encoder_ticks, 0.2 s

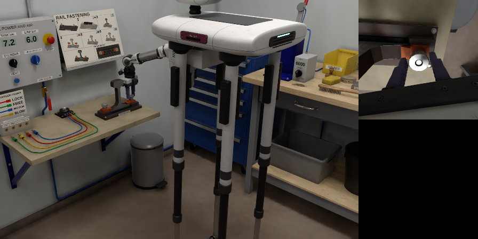R joints 52 100 -109 85 -77 72 13, 805 -119 80, 0 0 -100, 28 -96 0, 44. Torso joints 592. Base. Camera -923 1227 880, 64 -66 -41, -72 -70 0
2637,3190,807,3014,1169,2867,2197,44,592,0,0,2048

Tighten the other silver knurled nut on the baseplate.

2642,3176,824,3015,1150,2882,1886,44,592,0,0,2048
